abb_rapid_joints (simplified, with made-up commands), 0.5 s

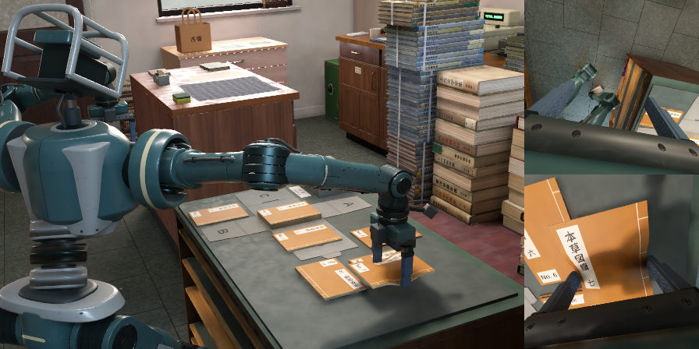R joints 60 119 -85 81 -72 72 7, 139 -710 59, -1 1 -100, -74 -68 0, 103. L joints 108 44 -82 115 111 -102 -63, 370 154 225, 0 0 -100, 67 -74 0, 110. Torso joints 250. Base. Camera -1055 -912 726, 87 36 -34, 37 -93 -5
T_ROB_R: MoveAbsJ [59.7,119.2,-84.6,80.6,-71.6,72.3,6.6], v10, fine, tool0;
T_ROB_R: g_MoveTo 103.1;
T_ROB_L: MoveAbsJ [108.4,43.8,-82.5,115.2,111.2,-102.4,-63.3], v10, fine, tool0;
T_ROB_L: g_MoveTo 110.0;
Set_torso [250.2];
Set_base [0.0,0.0,0.0];

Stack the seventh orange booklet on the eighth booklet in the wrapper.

T_ROB_R: MoveAbsJ [56.6,116.4,-75.5,98.8,-77.5,72.9,29.7], v300, fine, tool0;
T_ROB_R: g_MoveTo 102.0;
Set_base [-0.2,0.0,0.0];
